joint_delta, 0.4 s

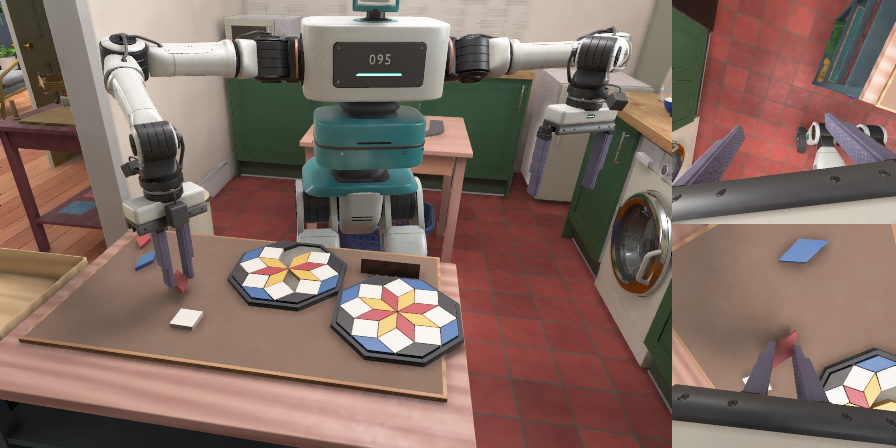R joints 103 69 -118 97 -87 73 -16, 446 -416 48, 0 0 -100, -67 75 0, 28. L joints 117 81 -108 123 -82 95 -127, 350 360 167, 0 0 -100, 20 -98 0, 128. Torso joints 252. Base. Camera 1180 -199 545, -88 9 -48, 10 100 1

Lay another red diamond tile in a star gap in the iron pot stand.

R497433515565497504672495 L498501499501498498500500 T501 B500500500
